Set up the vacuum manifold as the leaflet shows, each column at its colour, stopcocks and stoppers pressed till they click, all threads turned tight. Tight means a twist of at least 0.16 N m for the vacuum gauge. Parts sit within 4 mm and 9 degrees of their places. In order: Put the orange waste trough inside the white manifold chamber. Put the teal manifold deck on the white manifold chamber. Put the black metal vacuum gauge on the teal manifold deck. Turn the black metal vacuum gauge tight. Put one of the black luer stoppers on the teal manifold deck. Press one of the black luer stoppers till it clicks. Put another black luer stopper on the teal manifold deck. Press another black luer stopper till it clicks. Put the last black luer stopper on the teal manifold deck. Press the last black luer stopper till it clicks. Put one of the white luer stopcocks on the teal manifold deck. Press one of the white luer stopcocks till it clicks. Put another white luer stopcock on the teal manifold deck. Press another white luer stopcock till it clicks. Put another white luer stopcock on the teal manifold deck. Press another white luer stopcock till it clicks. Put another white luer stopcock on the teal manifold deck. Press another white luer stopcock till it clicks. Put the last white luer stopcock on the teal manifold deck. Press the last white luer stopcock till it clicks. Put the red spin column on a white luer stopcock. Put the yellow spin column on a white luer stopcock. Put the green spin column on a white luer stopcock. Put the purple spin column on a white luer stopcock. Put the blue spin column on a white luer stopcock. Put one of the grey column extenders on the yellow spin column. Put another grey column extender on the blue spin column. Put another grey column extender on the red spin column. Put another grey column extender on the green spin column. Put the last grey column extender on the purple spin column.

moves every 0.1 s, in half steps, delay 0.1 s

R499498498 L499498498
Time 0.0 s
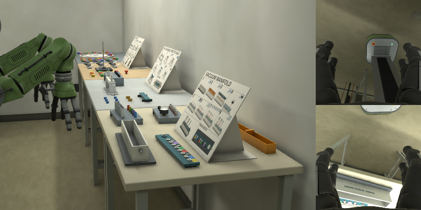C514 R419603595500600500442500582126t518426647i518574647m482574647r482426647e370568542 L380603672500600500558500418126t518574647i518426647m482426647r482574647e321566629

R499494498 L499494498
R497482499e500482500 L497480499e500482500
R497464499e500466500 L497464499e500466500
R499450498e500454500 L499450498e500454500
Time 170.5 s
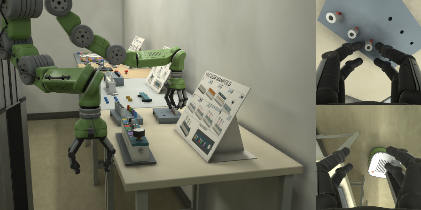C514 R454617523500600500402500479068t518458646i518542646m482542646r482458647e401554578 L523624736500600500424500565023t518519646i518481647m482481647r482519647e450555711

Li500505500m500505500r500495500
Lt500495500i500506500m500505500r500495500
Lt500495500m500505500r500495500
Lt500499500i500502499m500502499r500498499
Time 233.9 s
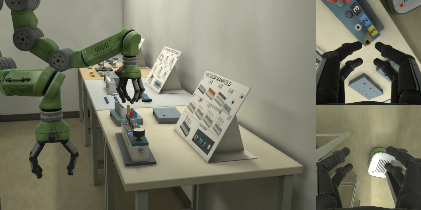C514 R429617515500600500403500474068t518458646i518542646m482542646r482458647e373555569 L472596661500600500412500548023t519519647i518480647m482481646r482519646e400557674

L497510585
L496522595
L496526598
L496526598
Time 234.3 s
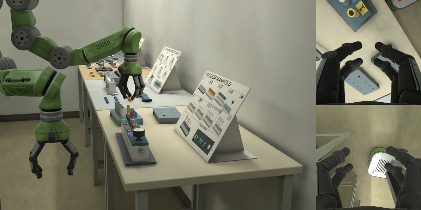C514 R429617515500600500403500474068t518458646i518542646m482542646r482458647e373555569 L472597677500600499412500548023t519519647i518480647m482481646r482519646e398556680

L497524597
L497524597
L496526595
L496524595
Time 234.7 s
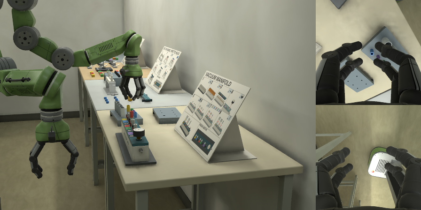C514 R429617516500600500403500474068t518458646i518542646m482542646r482458647e373555569 L472603698500600499412500548023t519519647i518480647m482481646r482519646e397558687

L496524595
L497526593
L496528584
L497532562
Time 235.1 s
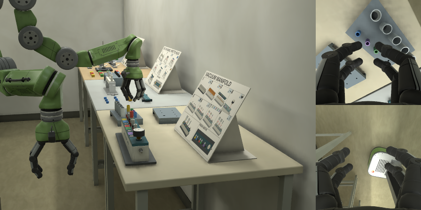C514 R429617516500600500403500474068t518458646i518542646m482542646r482458647e373555569 L471609719500600499412500548023t519519647i518480647m482481646r482519646e399558695

L496538540
L497532518
L499520505
hold
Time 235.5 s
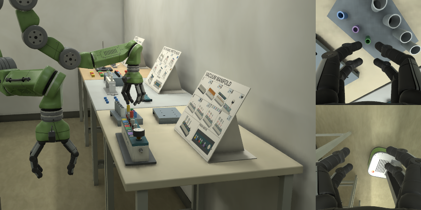C514 R429617516500600500403500474068t518458646i518542646m482542646r482458647e373555569 L471616729500600499412500548023t519519647i518480647m482481646r482519646e400559699

hold
L497498499
hold
hold
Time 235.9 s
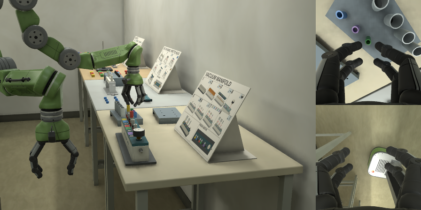C514 R429617516500600500403500474068t518458646i518542646m482542646r482458647e373555569 L471617728500600500412500548023t519519647i518480647m482481646r482519646e400559698

hold
L499500498
hold
L499498498
hold
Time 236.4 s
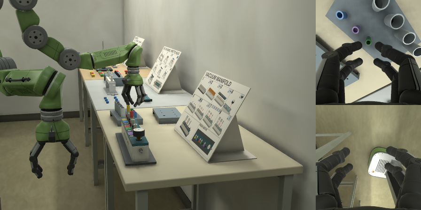C514 R429617516500600500403500474068t518458646i518542646m482542646r482458647e373555569 L471617728500600500412500548023t519519647i518480647m482481646r482519646e400559698

hold
hold
L498510501
L498522501
L497526499
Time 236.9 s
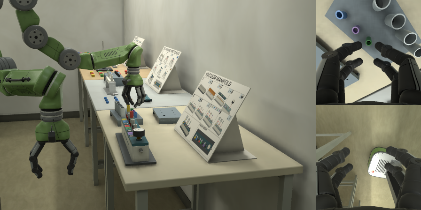C514 R429617516500600500403500474068t518458646i518542646m482542646r482458647e373555569 L471619728500600500412500548023t519519647i518480647m482481646r482519646e400560698

L497522499
L497518499
L498512501
L498506501
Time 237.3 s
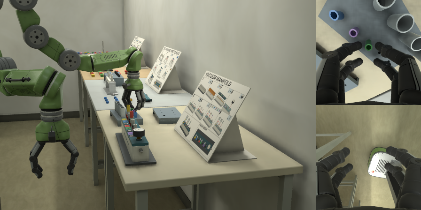C514 R429617516500600500403500474068t518458646i518542646m482542646r482458647e373555569 L471624728500600500412500548023t519519647i518480647m482481646r482519646e400561698

hold
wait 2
Lt500494500i500506500m500504501r500496501
hold
Lt500494499m500504500r500496500
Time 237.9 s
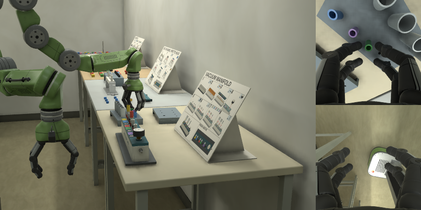C514 R429617516500600500403500474068t518458646i518542646m482542646r482458647e373555569 L471624728500600500412500548022t519518647i518481647m482481646r482519646e400561698

Lt500495500i500506500m500506500r500494500
Lt500498499i500503499m500502499r500498499
Lt500496499i500507497m500506498r500494498
Lt500494497i500510495m500508496r500492496
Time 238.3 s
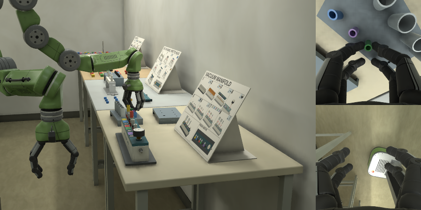C514 R429617516500600500403500474068t518458646i518542646m482542646r482458647e373555569 L471624728500600500412500548011t519513647i518486648m482487647r482513647e400561698

Li500509496
L497496499t500492497i500509497
L497490499t500493497
L498480501
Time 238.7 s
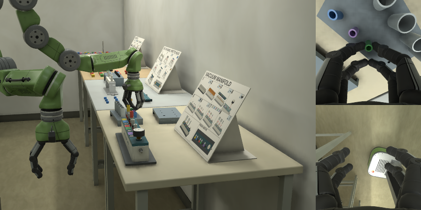C514 R429617516500600500403500474068t518458646i518542646m482542646r482458647e373555569 L471624728500600500412500548009t519512646i518488646m482493644r482507644e400561698

L498472501
L500460493500504500500
L501446478500510500500
L504440456500522500500
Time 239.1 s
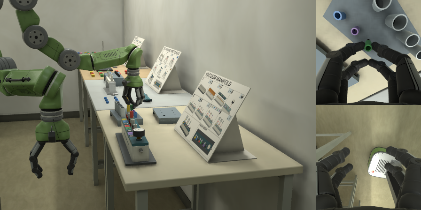C514 R429617516500600500403500474068t518458646i518542646m482542646r482458647e373555569 L471619728500600500413500549009t519512646i518487647m482493644r482507644e400560698

L506444429500536500500
L510452408500546500500
L511462398498550501500
L510466396498552501500
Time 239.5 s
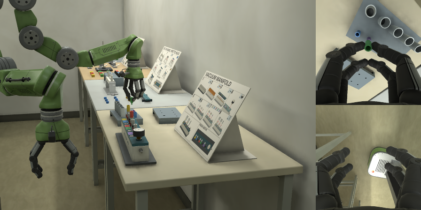C514 R429617516500600500403500474068t518458646i518542646m482542646r482458647e373555569 L473607714501600500427500569009t519512646i518487647m482493644r482507644e399558693

L510468396500552500500
L511468398500552500500
L508468397498552501500
L507468395498552501500
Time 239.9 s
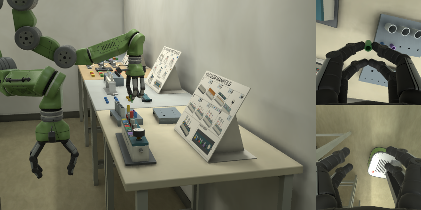C514 R429617516500600500403500474068t518458646i518542646m482542646r482458647e373555569 L476600691500600501459500591009t519512646i518487647m482493644r482507644e401555685

L506468396498550501500
L506466396498550501500
L506468396500552500500
L505472395499552498500
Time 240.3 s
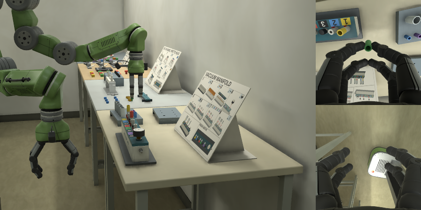C514 R429617516500600500403500474068t518458646i518542646m482542646r482458647e373555569 L478593668500600500496500600009t519512646i518487647m482493644r482507644e404550676

L503480396497552499500
L502486394498554501500
L504490393498554501500
L502496394499552498500
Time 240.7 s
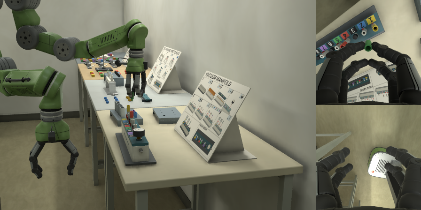C514 R429617515500600500403500474068t518458646i518542646m482542646r482458647e373555569 L479589645499600501536500593009t519512646i518487647m482493644r482507644e408545666

L500504398499552498500
L499518417497544499500
L499534444497530499500
L499538470497516499500
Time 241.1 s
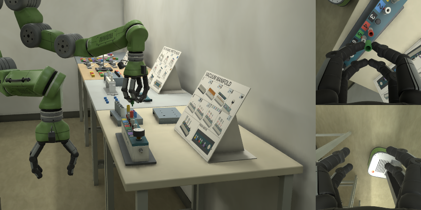C514 R429617515500600500403500474068t518458646i518542646m482542646r482458647e373555569 L480590623499600501568500574009t519512646i518487647m482493644r482507644e412541656

L498524492
L497512502499500498500
L498506504
hold
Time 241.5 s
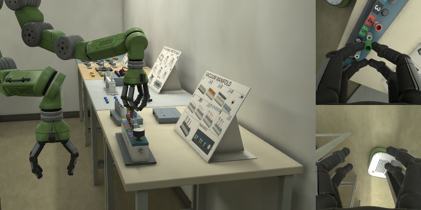C514 R429617515500600500403500474068t518458646i518542646m482542646r482458647e372555569 L480596619499600500573500569009t519512646i518487647m482493644r482507644e412543654

L499500503
hold
hold
L498498504
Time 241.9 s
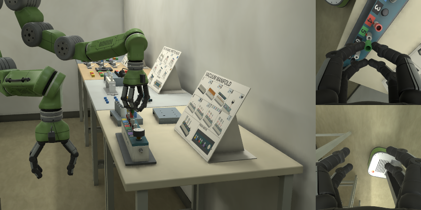C514 R429617515500600500403500474068t518458646i518542646m482542646r482458647e373555569 L481597619500600500573500569009t519512646i518487647m482493644r482507644e412543654

L498502504
L498512504
L498518504
L497516502
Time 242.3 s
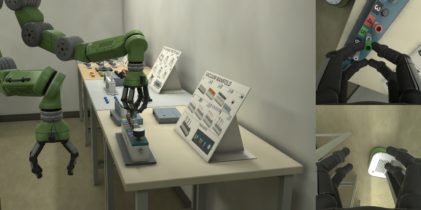C514 R429617515500600500403500474068t518458646i518542646m482542646r482458647e373555569 L481599619500600500573500569009t519512646i518487647m482493644r482507644e412544654

L497514502
L498512504
L499510503
L498510501
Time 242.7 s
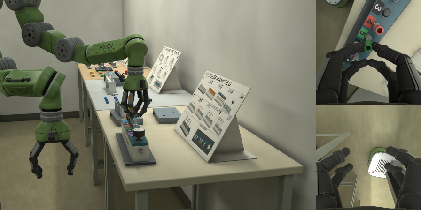C514 R429617515500600500403500474068t518458646i518542646m482542646r482458647e373555569 L481602619500600500573500569009t519512646i518487647m482493644r482507644e412545654

L497510502
hold
hold
hold
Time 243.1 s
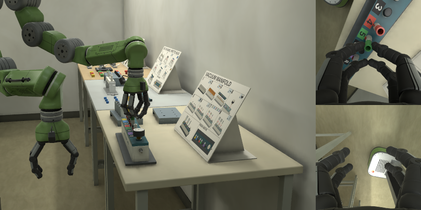C514 R429617515500600500403500474068t518458646i518542646m482542646r482458647e373555569 L481604619500600500573500569009t519512646i518487647m482493644r482507644e412546654

hold
hold
L498498504
hold
hold
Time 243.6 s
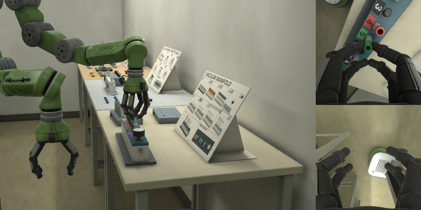C514 R429617515500600500403500474068t518458646i518542646m482542646r482458647e373555569 L481604619500600500573500569009t519512646i518487647m482493644r482507644e412546654

hold
Lt500497499i500505498m500501500r500499500
Lt500501500i500501500m500501500r500499500
Li500499500m500499500r500501500
Lt500501500i500498500m500498500r500502500
Lt500502500i500497500m500497500r500503500
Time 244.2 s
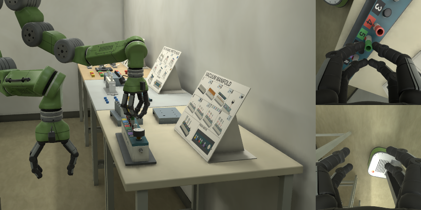C514 R429617515500600500403500474068t518458646i518542646m482542646r482458647e373555569 L481604619500600500573500569011t519513647i518486647m482493644r482507644e412546654

Lt500503500i500497500m500496500r500504500
Lt500505500i500496500m500493501r500507501
Lm500492502r500508502
Lt500503500m500493502r500507502
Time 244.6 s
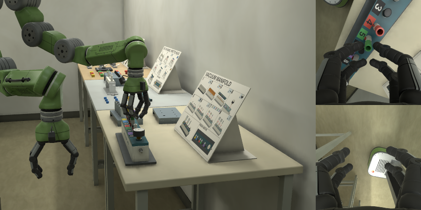C514 R429617515500600500403500474068t518458646i518542646m482542646r482458647e373555569 L481604619500600500573500569017t519516647i518483647m482489644r482511644e412546654

Lm500495502r500505502
L497494502
L497486502
L498476501
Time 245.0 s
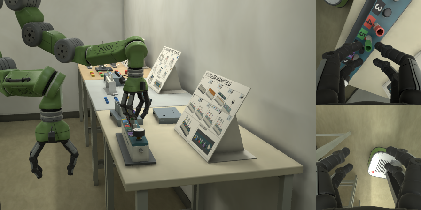C514 R429617515500600500403500474068t518458646i518542646m482542646r482458647e373555569 L480603619500600500573500569022t519519647i518481647m482482646r482518646e412546654

L498468501m500499500r500501500
L498462515500494500500
L496458537500482500500
L498466564500466500500
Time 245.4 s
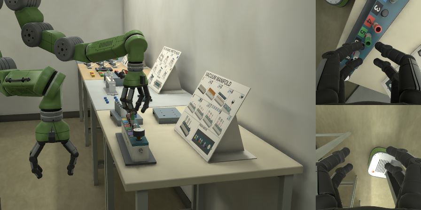C514 R429617515500600500403500474068t518458646i518542646m482542646r482458647e373555569 L481597620500600500571500570022t519519647i518481647m482481646r482519646e412544655

L499480592500452500500
L497494609500446500500
L497500611501442502500
L496504610501440502500
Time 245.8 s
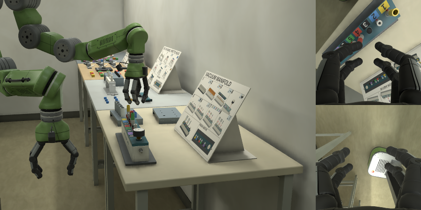C514 R429617515500600500403500474068t518458646i518542646m482542646r482458647e373555569 L480592638501600500546500589022t519519647i518481647m482481646r482519646e409547663

L496504610501442502500
L494508611500444500500
L492518607500444500500
L491528606501444502500
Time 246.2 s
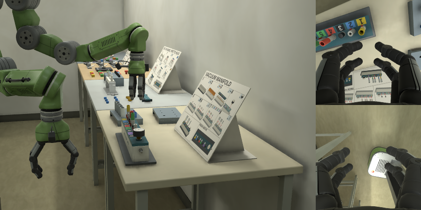C514 R429617515500600500403500474068t518458646i518542646m482542646r482458647e373555569 L480593661500600499504501600022t519519647i518481647m482481646r482520646e405551674

L491530606503444501500
L491530606502444499500
L490530604500444500500
L488530605500444500500
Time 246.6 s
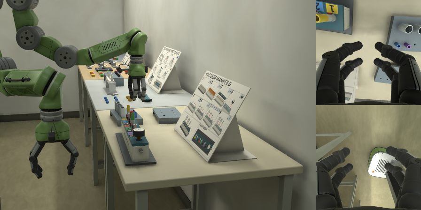C514 R429617516500600500403500474068t518458646i518542646m482542646r482458647e373555569 L478600684500600499462501593022t519519647i518481647m482481646r482520646e403556682

L488530605502446499500
L487530603503446501500
L487532599501446502500
L489534583502454499500
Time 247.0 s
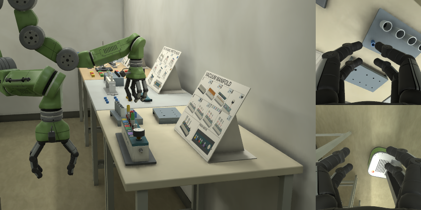C514 R429617516500600500403500474068t518458646i518542646m482542646r482458647e373555569 L475607706500600499428500569022t519519647i518481647m482481646r482520646e401559690

L491540559502468499500
L493538532502482499500
L496528512
L497516502
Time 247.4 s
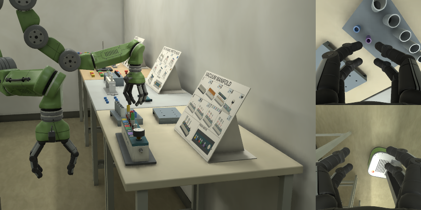C514 R429617516500600500403500474068t518458646i518542646m482542646r482458647e373555569 L474615720500600500412500548022t519519647i518481647m482481646r482520646e401561695

L497504499500500500500
hold
hold
hold
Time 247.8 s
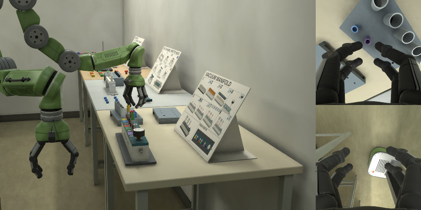C514 R429617516500600500403500474068t518458646i518542646m482542646r482458647e373555569 L473617720500600500412500548022t519519647i518481647m482481646r482520646e401561695

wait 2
L499500498
hold
L499498498
hold
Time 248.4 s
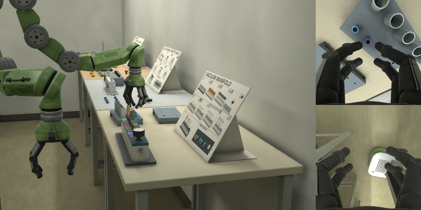C514 R429617516500600500403500474068t518458646i518542646m482542646r482458647e373555569 L474617720500600500412500548022t519519647i518481647m482481646r482520646e401561695

hold
L497510499
L497522499
L497524499
L498522501
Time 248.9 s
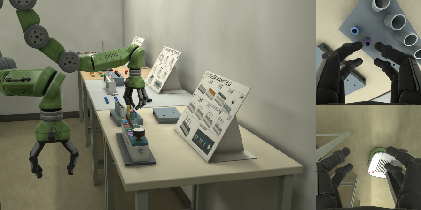C514 R429617516500600500403500474068t518458646i518542646m482542646r482458647e373555569 L473620720500600500412500548022t519519647i518481647m482481646r482520646e401562695

L498518501
L498512501
L497506499
L497502499
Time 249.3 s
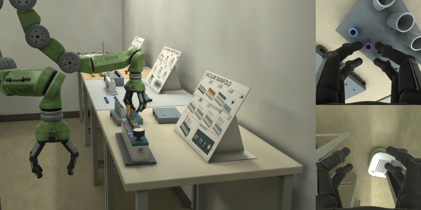C514 R429617516500600500403500474068t518458646i518542646m482542646r482458647e373555569 L474624720500600500412500548022t519519647i518481647m482481646r482520646e401562695

hold
hold
Lt500497500i500504500m500502500r500498500
Lt500495500i500506500m500505500r500495500
hold
